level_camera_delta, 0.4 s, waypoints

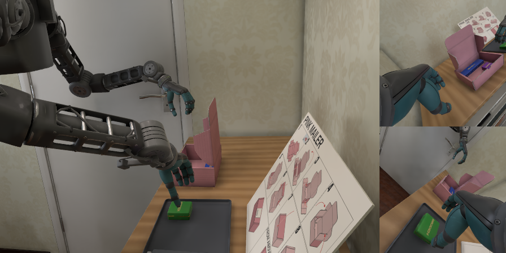R -55 392 730, 22 97 7, 13 -10 99, 77, tips 14 1 124, 21 93 125, 4 93 125, -12 93 121. L -58 301 1232, 10 98 -20, -89 18 42, 44, tips 15 -17 124, 21 -76 125, 4 -76 125, -12 -77 122. Base. Camera 1283, -2 28 96, 100 7 0

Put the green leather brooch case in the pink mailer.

R499551500499500501499t500500500i499499500m500500500r500500500 L500500500500500500501t500500500i500501500m500500500r500500500 B500500500
